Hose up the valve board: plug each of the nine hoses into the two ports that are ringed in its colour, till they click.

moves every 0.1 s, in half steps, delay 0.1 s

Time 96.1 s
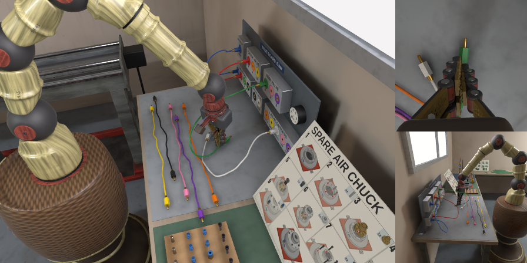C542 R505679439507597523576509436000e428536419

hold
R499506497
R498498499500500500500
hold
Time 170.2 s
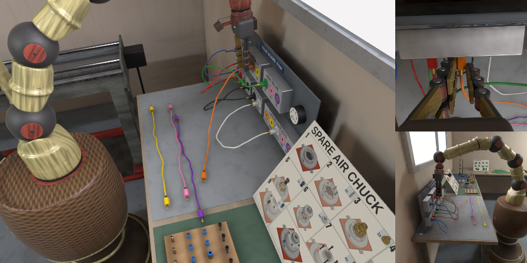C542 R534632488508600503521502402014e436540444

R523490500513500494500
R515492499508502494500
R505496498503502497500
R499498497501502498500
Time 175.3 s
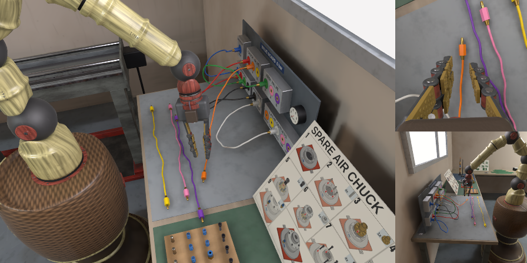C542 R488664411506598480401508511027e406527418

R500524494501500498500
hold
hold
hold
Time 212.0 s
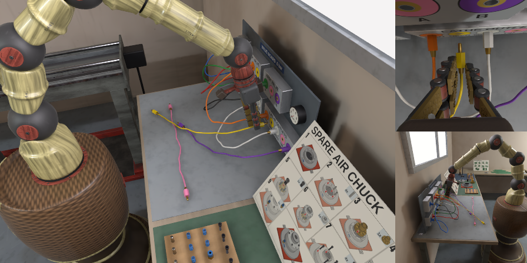C542 R535661439521598504519500402012e432536424

R511498504490500499500
R511496504491500497500
R510496501494500498500
R510494501
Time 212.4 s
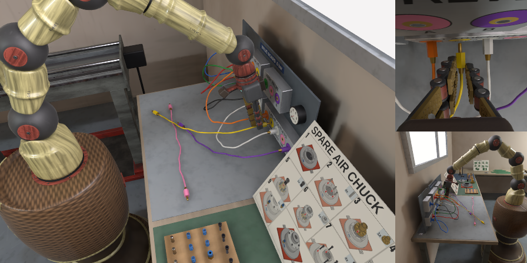C542 R538661439523597498519494402012e434537426

R512496502
R514494503501500498500
R518492502501500496500
R523490502505500493500
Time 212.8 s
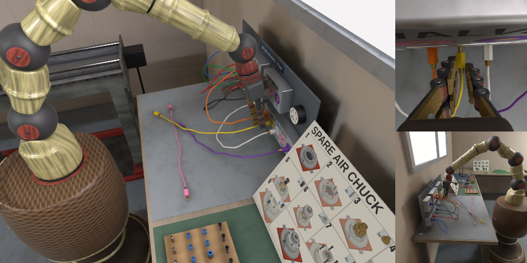C542 R540661440522597497519493402012e436539426

R523488502509500493500
R527486501511500493500
R529484502511500493500
R525486501511500493500
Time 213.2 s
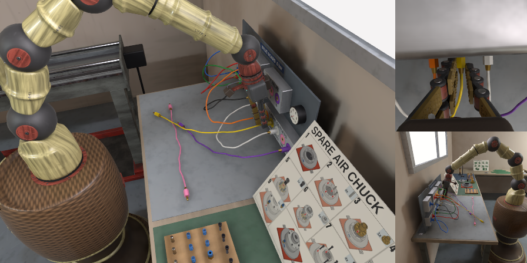C542 R542661440522597502519498402012e437540425

R525486501513502492500
R523488500513502494500
R515492499508502496500
R505496498501502498500
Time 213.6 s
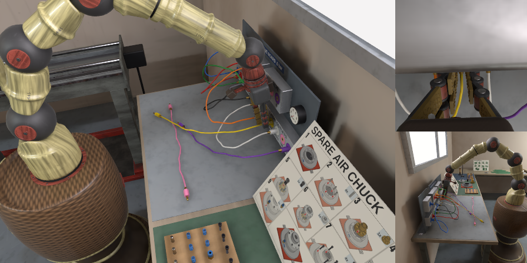C542 R542661440520597511519507402012e439541423

R497500497500500500500
R492502497
hold
R494502498
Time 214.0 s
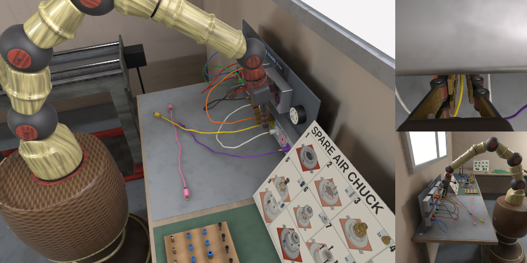C542 R542661440520597511519507402012e438540422

hold
hold
R496496499500500500500
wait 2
R496496499
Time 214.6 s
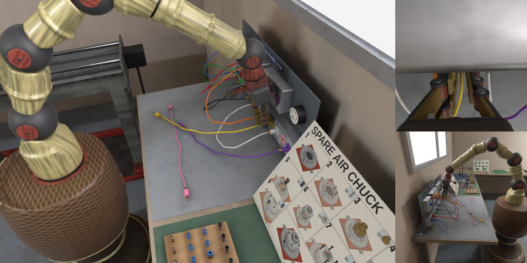C542 R542661440520597511519507402012e438539422

hold
hold
hold
hold
R496496499500500500514
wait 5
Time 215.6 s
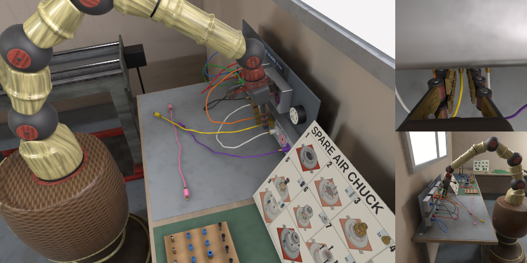C542 R542660440520597511519507402020e437539422

R497496501
R494486498
R488472498499500502500
R477454500499494502500
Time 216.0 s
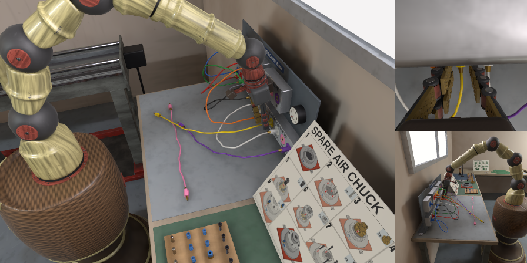C542 R542659439520597511519507402026e436538422

R464446506500486500500
R455452514497476501500
R448466520497468501500
R447480524499464504500
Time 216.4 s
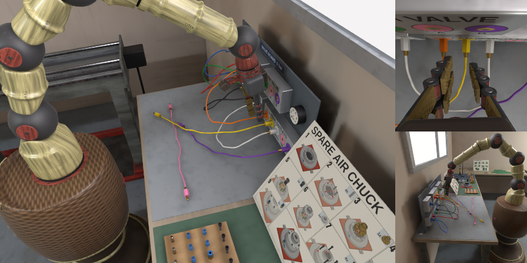C542 R535650441518598512529506405026e430533422

R446488525499464504500
R444492527499462504500
R444492527497462501500
R444496527497464501500
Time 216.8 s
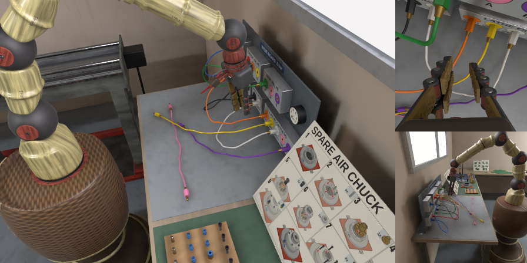C542 R524648446513598515554506416026e423529422

R445498529499464504500
R446500527499464504500
R446502527497464501500
R446502527497462501500
